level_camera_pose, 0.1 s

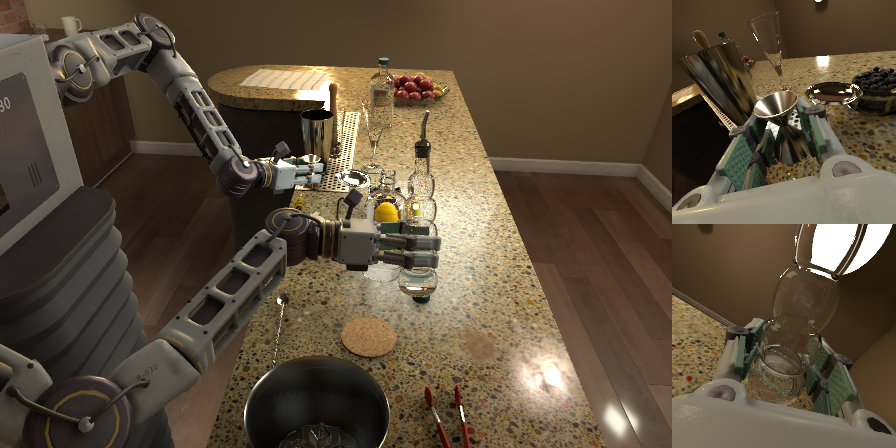R 154 467 691, 100 6 2, 3 -25 -97, 60. L -64 562 1167, 67 26 70, 72 0 -69, 38. Camera 644, 1 53 85, 100 -1 0
R539617423600506502503475403060 L484640542567526570572500431038

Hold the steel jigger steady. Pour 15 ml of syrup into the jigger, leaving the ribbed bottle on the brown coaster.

R532617424600504506507460409050 L483640532572526564566500425030
